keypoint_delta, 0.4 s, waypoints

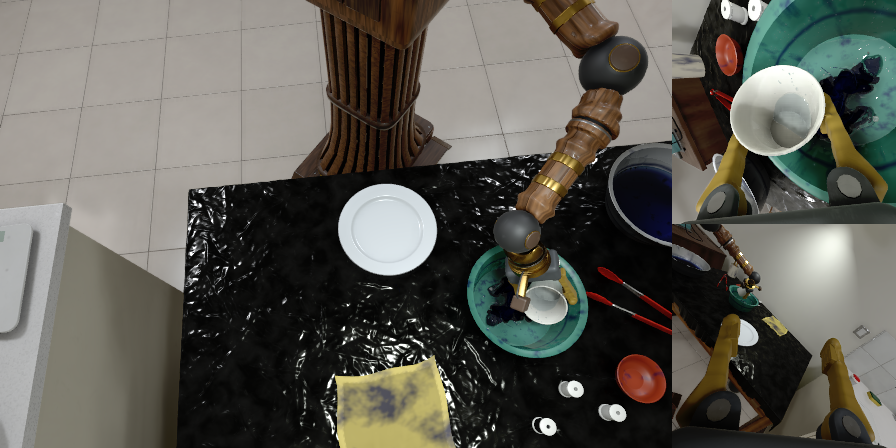R -232 539 728, 55 6 -83, -76 -37 -53, 100. L 364 851 180, 48 80 -36, -85 52 3, 73. Camera 958, -5 93 37, 100 5 0

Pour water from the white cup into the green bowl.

R500500500500500500500500500 L518485526456468436464509457
